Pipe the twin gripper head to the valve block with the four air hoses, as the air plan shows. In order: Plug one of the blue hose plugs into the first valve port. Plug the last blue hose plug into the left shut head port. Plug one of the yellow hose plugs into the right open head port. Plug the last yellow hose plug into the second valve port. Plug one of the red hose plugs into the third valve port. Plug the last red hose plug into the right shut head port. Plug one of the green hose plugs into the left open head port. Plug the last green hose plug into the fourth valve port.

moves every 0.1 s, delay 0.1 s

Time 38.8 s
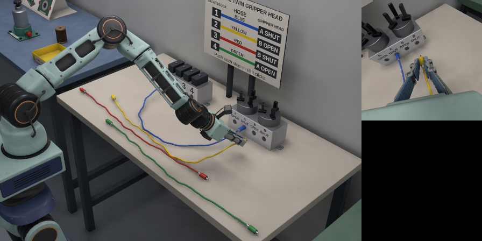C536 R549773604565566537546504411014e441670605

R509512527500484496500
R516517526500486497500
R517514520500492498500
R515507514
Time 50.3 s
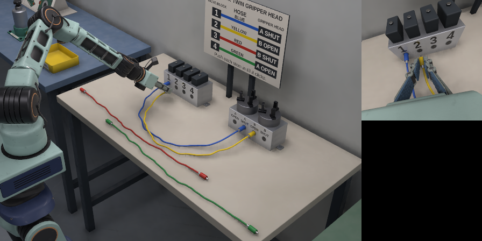C536 R482780703556566550566500425014e383677638

hold
hold
hold
R503499502
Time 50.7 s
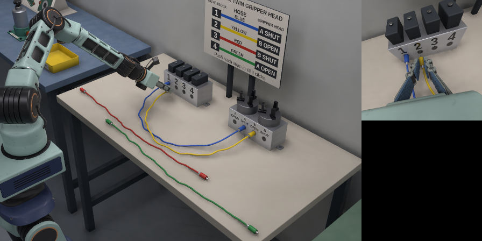C536 R483780703557566550566500425014e383677638

R505499504
R506500505
R506500504
R505500504
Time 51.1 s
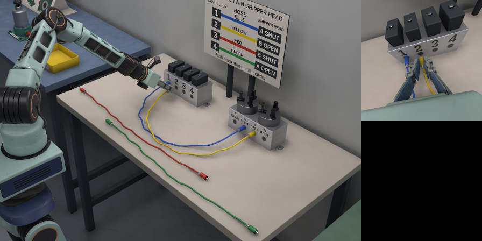C536 R485780705557566550566500425014e386677638

R505500504
R506500505
R507500506
R508500507
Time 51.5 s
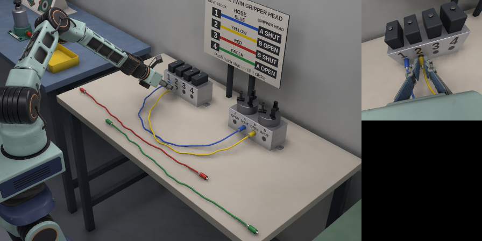C536 R486780706556566549566500425014e389677637

R508500508
R509500508501500499500
R510499509
hold
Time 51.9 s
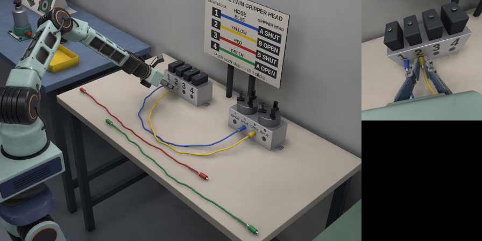C536 R487780707556567549566500424014e391677637

R507499507
hold
hold
R505499505
R503499503
